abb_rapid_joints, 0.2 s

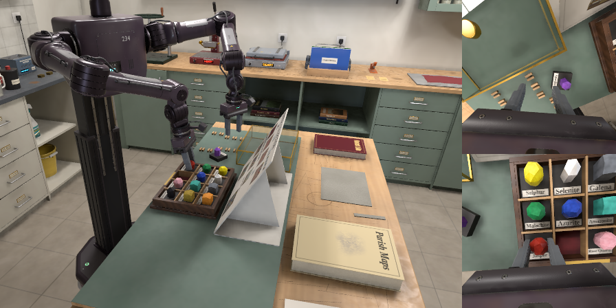R joints 86 9 -107 94 -65 -16 147, 446 45 62, 20 9 -98, 44 -90 0, 31. L joints 110 56 -126 107 -69 5 -50, 451 290 123, 0 0 -100, -15 -99 0, 50. Torso joints 819. Base. Camera 1260 -734 673, -56 70 -45, 77 63 2
T_ROB_R: MoveAbsJ [85.7,9.3,-107.5,93.8,-65.2,-16.4,147.2], vmax, fine, tool0;
T_ROB_R: g_MoveTo 31.1;
T_ROB_L: MoveAbsJ [109.9,56.1,-125.7,107.4,-68.6,4.6,-49.7], vmax, fine, tool0;
T_ROB_L: g_MoveTo 50.3;
Set_torso [818.7];
Set_base [0.0,0.0,0.0];

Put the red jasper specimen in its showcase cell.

T_ROB_R: MoveAbsJ [85.1,9.2,-107.8,93.4,-64.6,-16.8,146.8], vmax, fine, tool0;
T_ROB_R: g_MoveTo 0.0;
Set_base [0.1,-0.1,0.0];
